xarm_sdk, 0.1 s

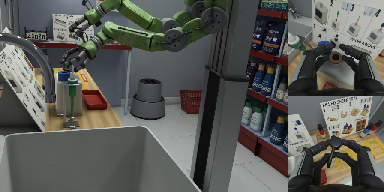R 621 -219 311, 76 -13 -63, -17 -98 0, 23, tips 18 -20 147, 18 20 145, -18 5 141, -18 -5 141. L 634 95 198, 71 44 -54, 53 -85 0, 13, tips 18 16 144, 18 -13 143, -18 -24 146, -18 23 146. Base. Camera 538 1360 490, -18 -94 -31, -98 16 8
right.set_servo_cartesian([620.8, -219.2, 310.7, 180.0, -50.9, -9.9])
right.set_gripper_position(156)
right.move_thumb(18.3, -19.5, 146.8)
right.move_index(18.4, 19.5, 145.3)
right.move_middle(-18.4, 4.7, 140.8)
right.move_ring(-18.4, -4.7, 140.8)
left.set_servo_cartesian([633.9, 94.8, 197.8, -179.8, -57.0, 31.7])
left.set_gripper_position(87)
left.move_thumb(18.3, 15.7, 144.2)
left.move_index(18.4, -13.3, 143.4)
left.move_middle(-18.4, -24.1, 146.0)
left.move_ring(-18.4, 23.4, 146.0)
base.move(0.0, 0.0, 0.0)

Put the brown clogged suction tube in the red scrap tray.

right.set_servo_cartesian([620.7, -219.2, 310.9, 180.0, -50.9, -10.0])
right.set_gripper_position(56)
right.move_thumb(18.3, 17.4, 126.7)
right.move_index(17.4, -28.5, 112.3)
right.move_middle(-18.4, -25.8, 119.4)
right.move_ring(-18.4, 25.9, 119.4)
left.set_servo_cartesian([633.7, 94.7, 198.0, -179.8, -57.0, 31.7])
left.set_gripper_position(0)
left.move_thumb(18.3, 1.7, 138.2)
left.move_index(18.4, 6.7, 134.4)
left.move_middle(-18.4, 6.9, 133.0)
left.move_ring(-18.4, -7.6, 133.0)
base.move(0.0, -0.1, 0.0)
